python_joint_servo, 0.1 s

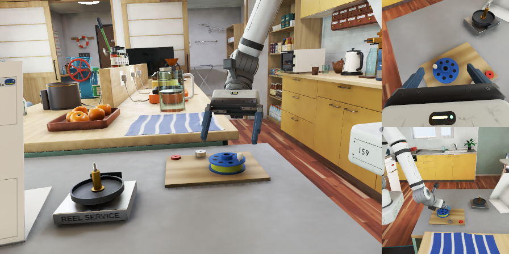R joints 35 29 128 -112 -51 -150, 484 -102 78, 40 60 -70, 83 -55 0, 108. Torso joints 478. Base. Camera 685 479 255, -19 -95 -24, -98 20 -5
arm.servo_j([0.612, 0.511, 2.225, -1.952, -0.884, -2.614])
arm.gripper.move(0.108)
torso.move(0.478)
base.move(0.000, 0.000, 0.000)

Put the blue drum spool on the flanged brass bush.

arm.servo_j([0.608, 0.522, 2.214, -1.963, -0.889, -2.615])
arm.gripper.move(0.097)
